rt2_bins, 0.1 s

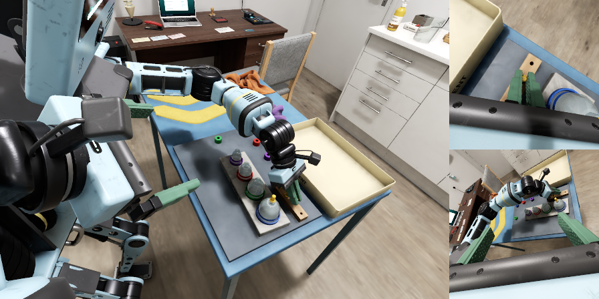R 317 -166 420, 58 64 -50, 49 -77 -41, 110. L 646 -23 57, 36 -42 -84, -76 -65 0, 8. Base. Camera 356 -393 638, 12 70 -70, 99 -11 7

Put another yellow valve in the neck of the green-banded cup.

0 128 128 128 128 128 128 0 124 129 137 128 128 132 254 128 128 128
